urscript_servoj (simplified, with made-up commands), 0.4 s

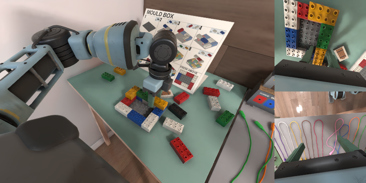R joints 150 80 -90 120 -72 111 -136, 380 -400 156, -1 -1 -100, 1 100 -1, 110. L joints 127 39 -89 106 95 -94 -25, 498 164 40, 0 1 -100, 100 -5 0, 45. Torso joints 323. Base. Head 35 44. Camera 208 47 378, 59 41 -69, 57 -82 0
right: servoj([2.6132, 1.3933, -1.5627, 2.0998, -1.2494, 1.9422, -2.3690])
right: rq_move(0)
left: servoj([2.2215, 0.6725, -1.5473, 1.8570, 1.6533, -1.6336, -0.4287])
left: rq_move(151)
set_torso([0.323])
set_base([0.000, 0.000, 0.0000])
set_head([0.6051, 0.7663])

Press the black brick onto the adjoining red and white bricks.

right: servoj([2.6067, 1.3958, -1.5674, 2.1019, -1.2548, 1.9357, -2.3714])
left: servoj([2.2809, 0.6220, -1.5213, 1.8100, 1.7150, -1.6794, -0.4532])
set_torso([0.326])
set_base([0.000, 0.000, 0.0002])
